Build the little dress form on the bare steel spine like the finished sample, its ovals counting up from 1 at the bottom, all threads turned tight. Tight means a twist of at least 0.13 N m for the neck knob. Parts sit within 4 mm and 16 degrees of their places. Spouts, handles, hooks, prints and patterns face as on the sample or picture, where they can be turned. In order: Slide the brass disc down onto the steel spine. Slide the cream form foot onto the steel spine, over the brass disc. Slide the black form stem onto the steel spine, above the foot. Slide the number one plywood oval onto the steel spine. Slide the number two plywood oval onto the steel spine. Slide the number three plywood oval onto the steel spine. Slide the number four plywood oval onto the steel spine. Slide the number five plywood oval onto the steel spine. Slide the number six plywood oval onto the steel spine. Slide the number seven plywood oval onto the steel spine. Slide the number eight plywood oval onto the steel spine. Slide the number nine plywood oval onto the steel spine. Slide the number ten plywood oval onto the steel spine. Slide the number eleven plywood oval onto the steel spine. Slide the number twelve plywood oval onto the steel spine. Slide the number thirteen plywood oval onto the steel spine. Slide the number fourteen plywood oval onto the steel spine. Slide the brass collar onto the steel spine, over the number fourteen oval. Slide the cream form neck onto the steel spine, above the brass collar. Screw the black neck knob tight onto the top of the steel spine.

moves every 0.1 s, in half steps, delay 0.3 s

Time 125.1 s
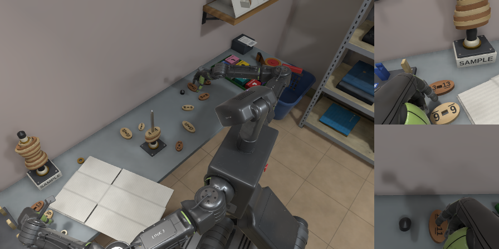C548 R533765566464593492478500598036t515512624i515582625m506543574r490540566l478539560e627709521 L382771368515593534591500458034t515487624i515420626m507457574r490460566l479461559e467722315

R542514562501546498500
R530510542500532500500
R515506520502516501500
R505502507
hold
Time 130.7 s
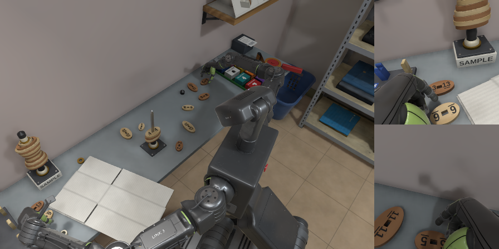C548 R547772591469593480448501586036t515511625i515582626m506544573r490541562l479539557e622713524 L382771368515593534591500458034t515487624i515420626m507457574r490460566l479461559e467722315

R501498496500556500500
R499498494500558500500r500499501
R499496494502556501500r500499501
R498498496502556501500
R497500495500556500500
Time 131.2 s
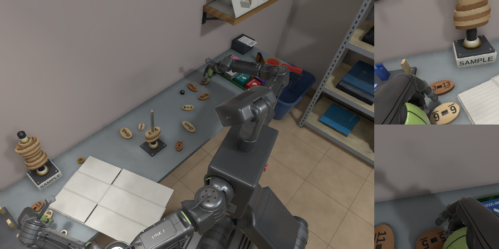C548 R547771590463593500502501600037t516511625i515582626m506543574r490541565l478539559e625711522 L382771368515593534591500458034t515487624i515420626m507457574r490460566l479461559e467722315

R496500492500556500500
R498500493500556500500t499496500i500504500
R498500493500546500500t499486500i500515500e458514517 Le498500499
R498500496500532497500
R498498499500516500500
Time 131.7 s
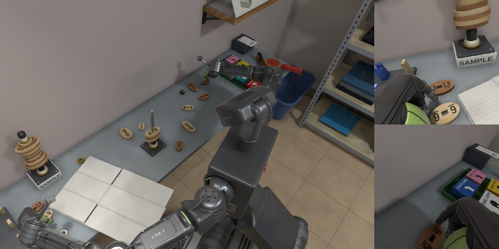C548 R546770589467593517547500588037t516511625i515582626m506543574r490540566l478539559e618715526 L382771368515593534591500458034t515487624i515420626m507457574r490460566l479461559e467722315

R501504498500506500500
hold
hold
R507518511498498499500
R509532520498496499500
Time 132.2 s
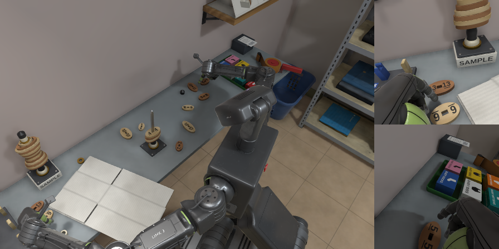C548 R546769589473593526569500573058t515497625i515597626m506543574r490540566l478539559e612717528 L382771368515593534591500458034t515487624i515420626m507457574r490460566l479461559e467722315

R507538516
R504532508t501505500i500495500
R503520503t501511500i500489500
R502510501t500511500i500489500
Rt500502500i500499500
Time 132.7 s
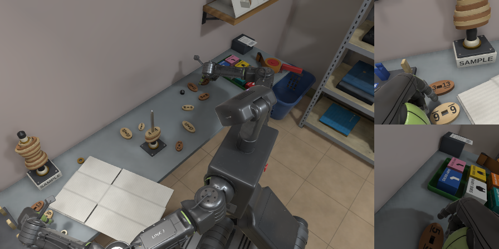C548 R547775592473593525567500574058t514497625i515597626m506543574r490540566l478539559e611718528 L382771368515593534591500458034t515487624i515420626m507457574r490460566l479461559e467722315

Rt499507500i500494500m500500498r500500498l501501499
Rt500511500i501490500m500500497r500500497l501501497
Rt500512500i501489500m500500497
Rt500513500i501489500m500500497r500500497
R501506498i500489500m500500497r500500497l501501498
